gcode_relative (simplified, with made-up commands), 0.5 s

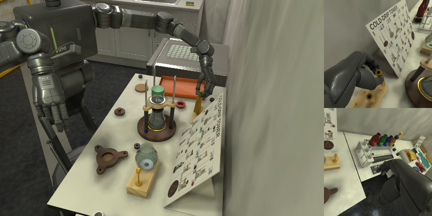R 480 -266 342, 0 0 -100, 94 -34 0, 69, tips 16 5 124, 21 90 125, 4 89 125, -10 40 66, -21 39 60. L 557 360 178, -9 -49 -87, -98 20 0, 10, tips 15 -36 124, 23 -62 124, 5 -62 122, -10 -40 66, -21 -39 60. Base. Camera 1048 -465 803, -52 60 -61, 73 68 4

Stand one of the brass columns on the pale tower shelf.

T1 G91 G1 X0.0 Y0.0 Z0.0 A0.0 B0.0 C0.0 S69.3
T2 G91 G1 X-11.2 Y-26.8 Z107.4 A5.1 B-1.8 C0.5 S0.0
